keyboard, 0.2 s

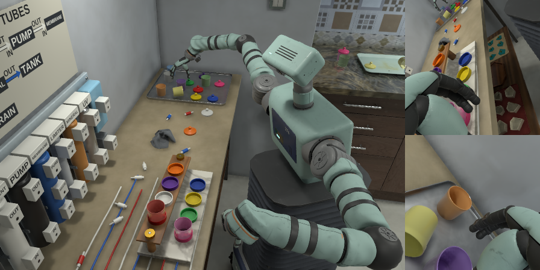R -119 781 1615, 0 100 -1, -100 0 -1, 75, tips 12 -4 105, 20 83 106, 5 84 106. L 79 724 541, 0 100 0, 30 0 -95, 43, tips 13 -11 104, 20 -67 105, 5 -67 105. Base. Camera 1727, 0 59 81, 100 0 0

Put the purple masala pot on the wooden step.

R> a1 f10 w9 x1
